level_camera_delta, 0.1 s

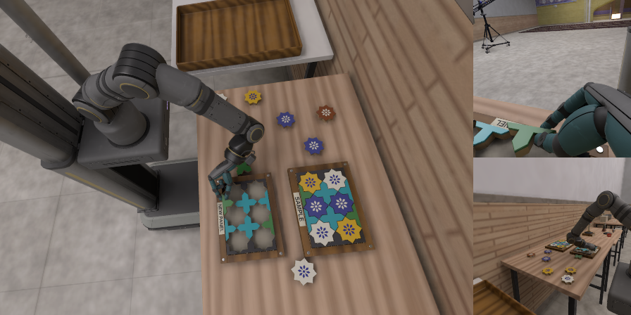R -101 689 177, 8 64 -76, -100 0 -10, 0, tips 14 29 104, 14 45 106, 6 37 53. Base. Camera 1586, -8 91 40, 100 8 0

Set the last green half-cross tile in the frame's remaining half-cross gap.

R500500500500500500500t502517493i502482492m500500500
